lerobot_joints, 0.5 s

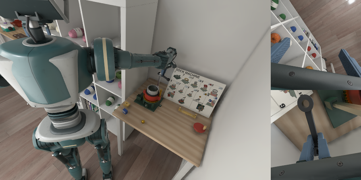R joints 50 70 -54 39 91 -84 -65, 380 -666 182, 0 15 -99, -49 86 13, 10. L joints 113 37 -98 83 107 -98 46, 510 204 456, 0 0 -100, 0 100 0, 110. Torso joints 503. Base. Camera -481 -224 801, 73 -19 -65, -20 -98 6
{"right_j1.pos": 50.1, "right_j2.pos": 70.0, "right_j3.pos": -54.3, "right_j4.pos": 39.2, "right_j5.pos": 90.9, "right_j6.pos": -83.8, "right_j7.pos": -64.9, "right_grip.pos": 9, "left_j1.pos": 113.0, "left_j2.pos": 37.5, "left_j3.pos": -98.3, "left_j4.pos": 83.1, "left_j5.pos": 107.4, "left_j6.pos": -98.0, "left_j7.pos": 45.5, "left_grip.pos": 100, "t1.pos": 502.8, "forward.pos": 0.0, "left.pos": 0.0, "turn_left.pos": 0.0}

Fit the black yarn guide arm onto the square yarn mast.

{"right_j1.pos": 53.1, "right_j2.pos": 79.4, "right_j3.pos": -49.9, "right_j4.pos": 43.1, "right_j5.pos": 94.9, "right_j6.pos": -97.8, "right_j7.pos": -26.9, "right_grip.pos": 0, "left_j1.pos": 113.0, "left_j2.pos": 37.5, "left_j3.pos": -98.2, "left_j4.pos": 83.2, "left_j5.pos": 107.4, "left_j6.pos": -98.0, "left_j7.pos": 45.6, "left_grip.pos": 100, "t1.pos": 502.8, "forward.pos": -0.1, "left.pos": 0.0, "turn_left.pos": 0.0}
